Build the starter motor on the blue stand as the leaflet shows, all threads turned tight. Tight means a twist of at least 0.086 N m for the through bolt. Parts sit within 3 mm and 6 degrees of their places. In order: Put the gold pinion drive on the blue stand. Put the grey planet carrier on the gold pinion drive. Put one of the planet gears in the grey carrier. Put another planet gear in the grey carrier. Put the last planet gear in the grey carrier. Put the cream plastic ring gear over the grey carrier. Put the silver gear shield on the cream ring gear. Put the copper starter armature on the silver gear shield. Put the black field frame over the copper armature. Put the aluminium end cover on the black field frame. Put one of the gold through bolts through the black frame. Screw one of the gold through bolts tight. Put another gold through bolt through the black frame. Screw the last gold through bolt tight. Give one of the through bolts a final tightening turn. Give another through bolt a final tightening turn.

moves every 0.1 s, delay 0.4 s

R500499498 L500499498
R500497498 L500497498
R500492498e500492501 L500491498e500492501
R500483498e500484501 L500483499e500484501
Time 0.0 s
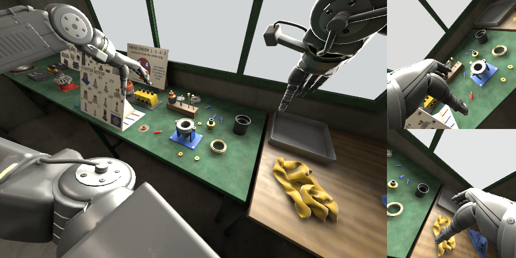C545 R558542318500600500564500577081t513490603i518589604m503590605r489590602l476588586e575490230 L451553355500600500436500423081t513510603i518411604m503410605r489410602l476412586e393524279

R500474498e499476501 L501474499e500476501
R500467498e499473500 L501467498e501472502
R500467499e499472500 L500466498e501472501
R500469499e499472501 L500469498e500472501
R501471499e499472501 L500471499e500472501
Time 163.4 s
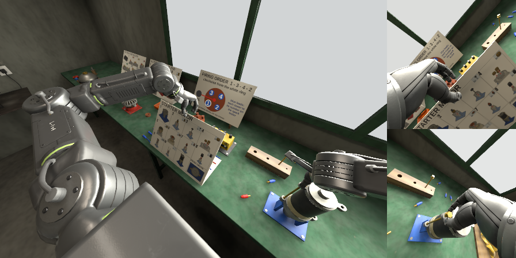C545 R590604293499600498582501557010t513524604i513555606m505537554r491535548l482535544e602514229 L496587363500600500424500436034t512484605i520438605m505437606r492466555l482467550e409552320

R502498499502442501500m500500502l500500501e505510482
R502497501503458501500r500500502l500500501
R502498502503475501500m500500502
Rr500500501l501500501
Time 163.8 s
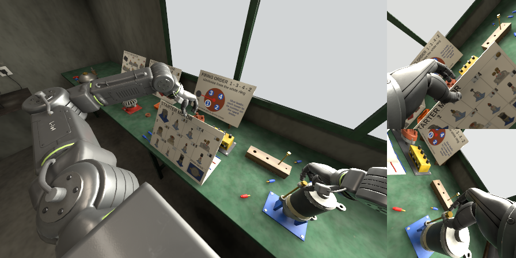C545 R590604292500600497516503599011t513523604i513556606m505537559r491535553l482534548e616530209 L496587363500600500424500436034t512484605i520438605m505437606r492466555l482467550e408552321

R500500499
R500500498500500501500m500500501r500499501
Rt499499500l500499501
R500500499t499499500
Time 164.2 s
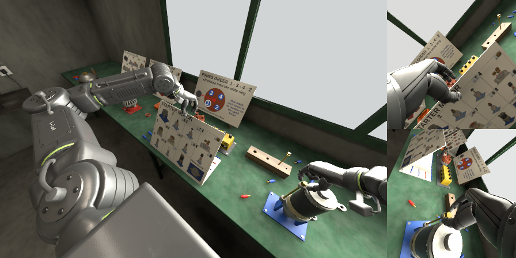C545 R590604292501600500471500596010t513524604i513556606m505537561r491535555l481534549e618533203 L496587363500600500424500436034t512484605i520438605m505437606r492466555l482467550e408552320

hold
hold
hold
R500501499
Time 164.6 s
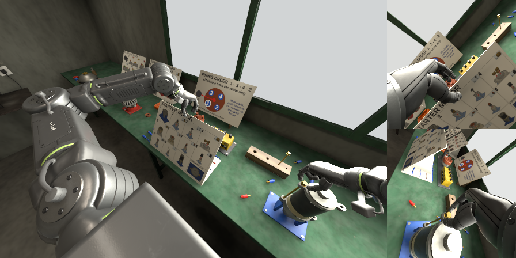C545 R590604292500600500470500595009t513524604i513555606m505536562r491534556l482533550e618534203 L496587363500600500424500436034t512484605i520438605m505437606r492466555l482467550e408552321

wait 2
Rt500504500i501495500
R500501499500501500500i500494500
R500501498500502500500t500504500i500494500
R500501499500504500500t500505500i500495500e501504499
R500501499500507500500t500505500i500499499e502506497
R500500498500512500500t500501500i500496499
R500500497500527500500t501506498i502491497m500500499r500500499l501501499e502509499
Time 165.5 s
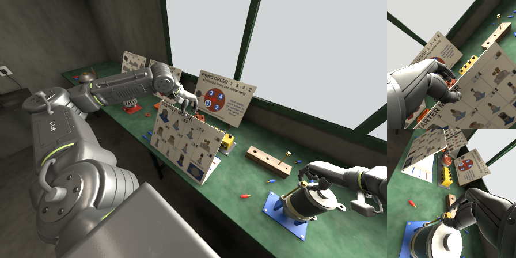C545 R590604293500600500470500595007t512525605i513552606m505537562r491534556l482532550e618534204 L496587363500600500424500436034t512484605i520438605m505437606r492466555l482467550e408552321

R499500498500543500500t501511496i502486496m500500497r500500497l501500498
R500499499500558500500t502512496i503483494
R500499500501566499500m500500497l501500498
R500499499502571499500i503484494m500500497r500500498l501500498e491493547
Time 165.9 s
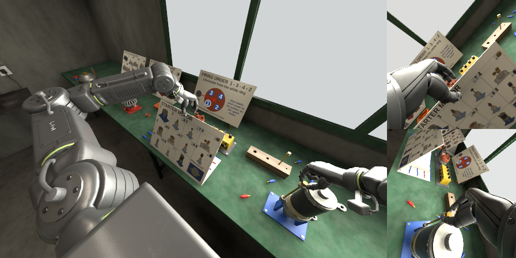C545 R590604292500600500477500597003t512528605i513551606m505537562r491534556l482532550e618535203 L496587363500600500424500436034t512484605i520438605m505437606r492466555l482467550e408552320

R499499499502572499500t502511496r500500498e480474561
R499499499501573499500m500500497r500500498l500500498e465455571
R499499499500573498500e452447574
R500499498499573498500m500500497r500500498l500500498e440446571
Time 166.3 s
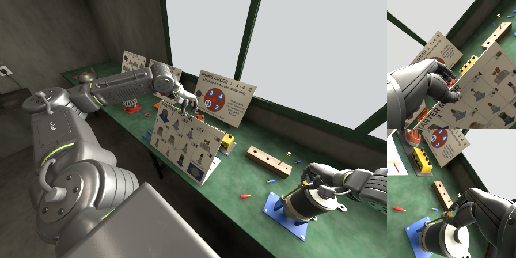C545 R590604292499600498530502595001t512529604i513550606m505537560r491533553l482533548e618537206 L496587363500600500424500436034t512484605i520438605m505437606r492466555l482467550e408552320

R500498498499573498500e434453565
R500498498499557498500e445467548
R499498498499536498500t504512496m500501498r500501498l500501499
hold
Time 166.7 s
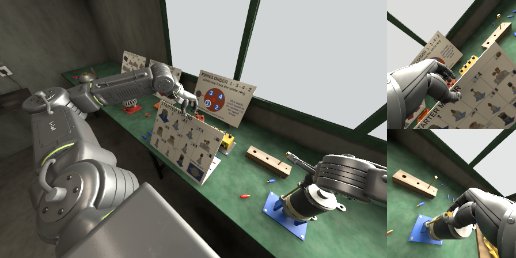C545 R590604293498600500589502545002t511529604i514549606m506537556r492533551l482533546e610527226 L496587363500600500424500436034t512484605i520438605m505437606r492466555l482467550e408552321

R499498498500505500500
hold
Rr500501499l500501499
R499499499500499500500t502508498i501490497
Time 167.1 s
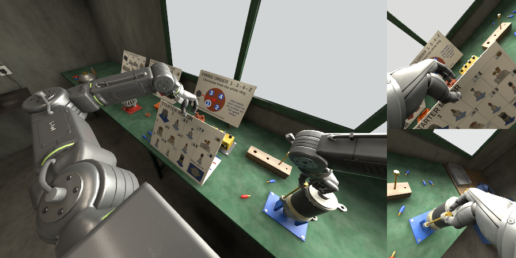C545 R591604292500600500598500480002t512529604i514549606m506537554r492533549l482533545e594514242 L496587363500600500424500436034t512484605i520438605m505437606r492466555l482467550e409552320

R499499499500495500500t500502499i500498499r499500500l501500500
R500499499500486500500t500499500i500501500r500499501l500499501
R500499499500466500500t500498500e508492484
R501499498500447500500t500497500i500501500
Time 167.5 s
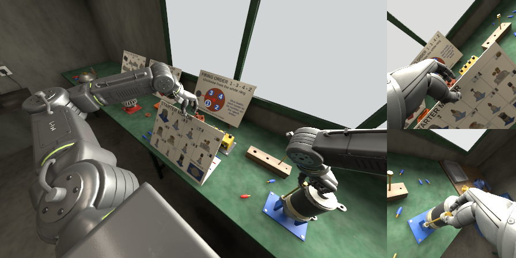C545 R590604292500600500597500475002t513529604i514549606m506538553r492535548l482534543e592514244 L496587363500600500424500436034t512484605i520438605m505437606r492466555l482467550e408552320

R500500498500434501500t500497500i500502500e535504455
R499500497500428501500t500496500i500503499e553527440
R499500498500427501500t500498500e562548428
R500499498501426500500e556559424
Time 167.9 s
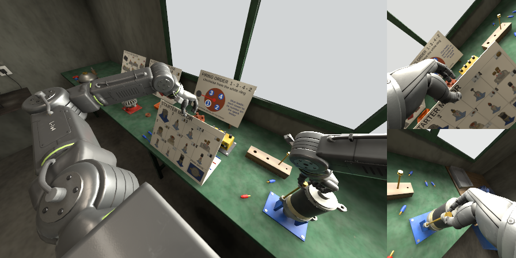C545 R591604292500600500600500496005t513527604i514552606m506538553r492534549l482534544e593513242 L496587363500600500424500436034t512484605i520438605m505437606r492466555l482467550e408552320

R502499498502427500500i499502500m500499504r500500502l500500501e542556429
R502499497502428500500m500498506l500500503
R502499497502433500500m500499507r500501504
R502499499502439501500m500500502r500500503e506512478
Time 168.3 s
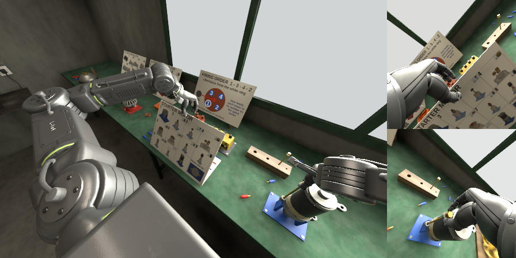C545 R590604293499600498573502568010t513523604i514554605m506538553r492534549l482534544e607518225 L496587363500600500424500436034t512484605i520438605m505437606r492466555l482467550e409552321

R502498501503453501500m500500502r500499503l501500501
R501498501502471501500m500500502r500499502l501500501
R501498500502486501500r500500502l500500501
Rl500500501
